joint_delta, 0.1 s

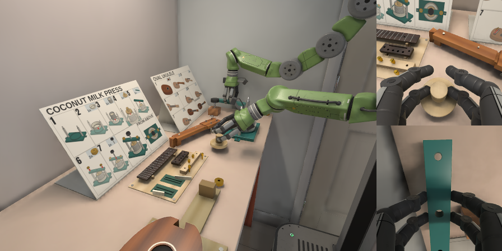R joints 14 29 10 65 133 130 37, 588 -325 67, 1 0 -100, 15 99 0, 28, tips 18 -22 146, 18 22 146, -18 22 146, -18 -22 146. L joints -20 -51 70 67 131 50 -56, 525 139 76, 79 13 -60, 16 -99 0, 17, tips 19 17 147, 18 -16 146, -18 -20 148, -18 20 148. Torso joints 811. Base. Camera 319 880 440, 38 -84 -40, -91 -41 -1

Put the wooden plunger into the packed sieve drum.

R500429554563440587440485t500512495i500481493m500481493r500519493 L500468541531511539457499t500500500i500500500m500508497r500492498 B500500500
